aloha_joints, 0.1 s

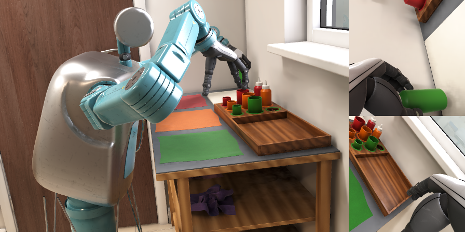R joints 137 58 -70 125 100 -87 42, 480 -180 218, 0 0 -100, 87 50 0, 96, tips 15 -12 123, 21 106 124, 4 106 125. L joints 99 70 -40 50 90 -76 -84, 634 646 122, 39 36 -85, -67 74 0, 34, tips 16 -21 124, 22 -69 125, 4 -71 126. Torso joints 70. Base. Camera 405 -1194 442, -6 96 -28, 100 4 -9
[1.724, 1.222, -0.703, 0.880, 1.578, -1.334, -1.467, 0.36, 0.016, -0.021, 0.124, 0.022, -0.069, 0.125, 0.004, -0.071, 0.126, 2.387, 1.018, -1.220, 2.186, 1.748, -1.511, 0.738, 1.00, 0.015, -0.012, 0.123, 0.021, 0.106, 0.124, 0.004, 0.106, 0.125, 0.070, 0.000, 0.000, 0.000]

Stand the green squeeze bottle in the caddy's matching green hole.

[1.660, 1.300, -0.686, 1.089, 1.612, -1.323, -1.314, 0.20, 0.016, -0.040, 0.119, 0.020, -0.059, 0.122, 0.005, -0.064, 0.123, 2.386, 1.019, -1.220, 2.187, 1.748, -1.511, 0.738, 1.00, 0.015, -0.012, 0.123, 0.021, 0.106, 0.124, 0.004, 0.106, 0.125, 0.070, 0.000, 0.000, 0.000]
